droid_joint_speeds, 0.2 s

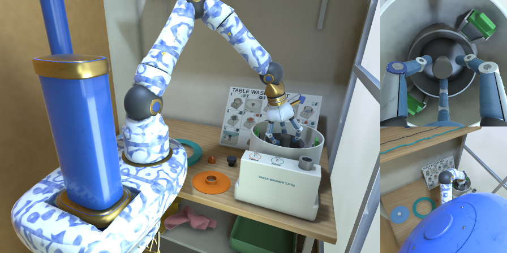R joints 13 32 -46 116 54 28 73, 375 -383 183, 23 -28 -93, -96 -22 -18, 50, tips 0 -33 147, 28 17 147, -29 17 146. Torso joints 589. Base. Camera -499 -418 569, 83 40 -39, 43 -90 0

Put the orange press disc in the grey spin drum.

[-0.48, -0.21, -0.49, 0.06, -0.33, 0.21, 0.34, 0.58, 0.000, -0.038, 0.000, 0.034, 0.019, 0.000, -0.032, 0.016, 0.000, -0.001, 0.000, 0.000, 0.00]
